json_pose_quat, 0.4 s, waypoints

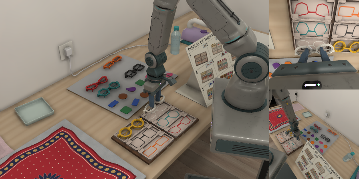R 411 -76 860, 0 0 -100, 39 92 0, 39. Base. Camera 242 991 1719, 19 -78 -59, -98 -22 -2
{"arm": {"position": [0.411, -0.076, 0.860], "rotation": [0.001, -0.198, -0.980, 0.001], "gripper": 0.039}, "base": [0.000, 0.000, 0.000]}

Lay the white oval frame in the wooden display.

{"arm": {"position": [0.411, -0.077, 0.859], "rotation": [0.002, -0.198, -0.980, 0.000], "gripper": 0.036}, "base": [0.001, 0.000, -0.004]}
